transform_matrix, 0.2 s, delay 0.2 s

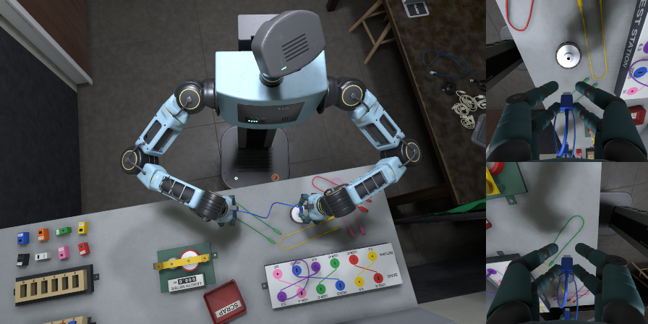R 401 -137 177, 0 19 -98, -100 0 0, 23, tips 19 -20 131, 19 20 131, -19 15 131, -19 -15 131. L 402 133 175, 0 -23 -97, 100 1 0, 23, tips 19 19 131, 19 -20 131, -19 -15 131, -19 15 131. Base. Camera 487 -95 1209, -25 1 -97, 2 100 0
right matrix: 0.002 -1.000 -0.003 0.401 -0.982 -0.003 0.189 -0.137 -0.189 0.002 -0.982 0.177; gripper: 0.023; thumb: 0.019 -0.020 0.131; index: 0.019 0.020 0.131; middle: -0.019 0.015 0.131; ring: -0.019 -0.015 0.131
left matrix: -0.007 1.000 -0.002 0.402 0.974 0.006 -0.226 0.133 -0.226 -0.003 -0.974 0.175; gripper: 0.023; thumb: 0.019 0.019 0.131; index: 0.019 -0.020 0.131; middle: -0.019 -0.015 0.131; ring: -0.019 0.015 0.131
base: 0.000 0.000 0.000

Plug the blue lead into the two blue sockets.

right matrix: 0.002 -1.000 -0.006 0.405 -0.982 -0.003 0.189 -0.137 -0.189 0.006 -0.982 0.176; middle: -0.019 -0.003 0.123; ring: -0.019 0.004 0.123
left matrix: -0.008 1.000 -0.006 0.405 0.974 0.006 -0.227 0.133 -0.227 -0.007 -0.974 0.174; thumb: 0.019 0.020 0.131; middle: -0.019 0.003 0.123; ring: -0.019 -0.003 0.123
base: 0.063 0.019 0.099
